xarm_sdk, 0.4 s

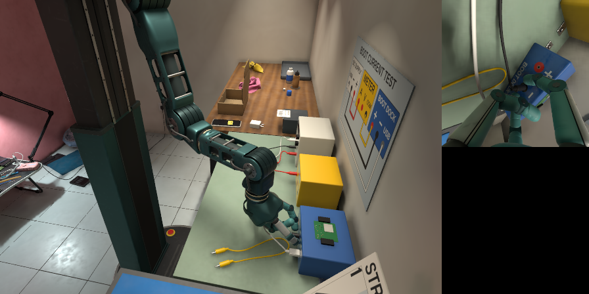R 497 -179 39, 64 3 -76, 76 3 65, 37, tips 0 30 106, 22 13 152, -23 13 153. Base. Camera 447 -690 629, -22 81 -54, 97 25 -2
arm.set_servo_cartesian([497.5, -178.9, 39.2, 139.8, -0.2, 92.1])
arm.set_gripper_position(215)
arm.move_thumb(0.0, 29.7, 106.0)
arm.move_index(21.9, 12.6, 152.1)
arm.move_middle(-22.6, 13.0, 152.7)
base.move(0.0, 0.0, 0.0)

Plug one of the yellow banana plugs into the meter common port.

arm.set_servo_cartesian([477.0, -180.2, 63.1, 139.4, -0.1, 89.6])
arm.set_gripper_position(213)
arm.move_thumb(0.0, 30.0, 106.7)
arm.move_index(21.8, 12.5, 152.2)
arm.move_middle(-22.5, 12.8, 152.8)
